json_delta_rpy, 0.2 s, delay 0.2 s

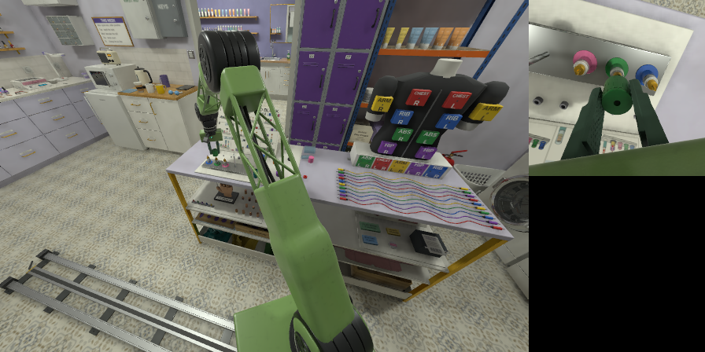R 920 211 948, 0 0 -100, 7 100 0, 31. Base. Head -16 40. Camera 22 172 1495, 74 -21 -64, -27 -96 0

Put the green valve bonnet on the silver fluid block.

{"arm": {"position": {"x": 0.2, "y": 1.0, "z": -7.3}, "grip": 0.27}}
